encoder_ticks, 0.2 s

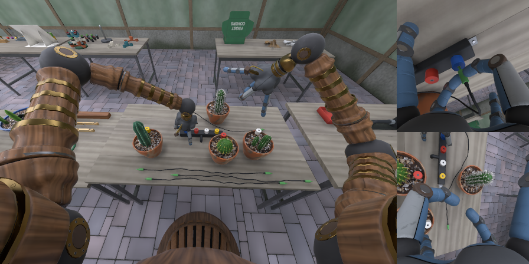R joints 55 70 -58 119 81 -93 90, 681 -202 357, 37 41 -83, 80 -59 6, 25, tips 0 -22 163, 144 0 159, 0 22 163, -144 0 159. L joints 26 103 -121 110 68 -62 22, 700 106 74, 35 12 -93, -34 94 0, 8, tips 0 13 162, 116 0 177, 0 -14 161, -116 0 177. Torso joints 307. Base. Camera 113 1 746, 63 2 -77, 3 -100 0
2676,2842,1384,3401,2967,986,3072,25,0,-22,163,144,0,159,0,22,163,-144,0,159,2345,3221,668,3299,2820,1340,2302,8,0,13,162,116,0,177,0,-14,161,-116,0,177,307,0,0,2048

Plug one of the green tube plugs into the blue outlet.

2675,2843,1384,3401,2967,986,3073,26,0,-23,163,147,0,157,0,23,163,-147,0,157,2345,3220,666,3299,2819,1341,2303,0,0,-3,148,116,0,176,0,11,140,-116,0,177,307,0,0,2048
